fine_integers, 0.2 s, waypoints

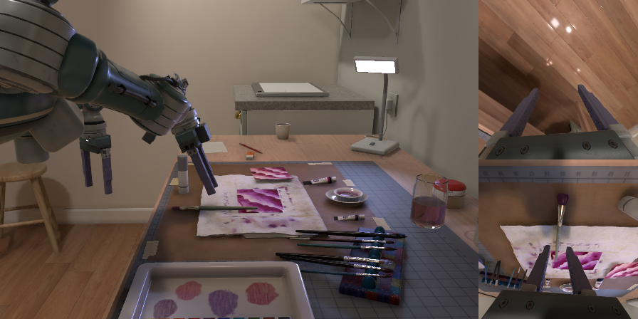R 449 -71 812, 22 -30 -93, 81 59 0, 32. L 397 295 745, 0 0 -100, 0 100 0, 80. Camera -223 -708 1135, 74 61 -27, 64 -77 0
44866,-7131,81245,12604,24857,-2468,3224,39704,29516,74498,-2,-31415,0,8000

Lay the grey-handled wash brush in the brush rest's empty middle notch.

44788,-7197,80045,12601,24857,-2455,2524,39705,29516,74398,-1,-31412,4,8000
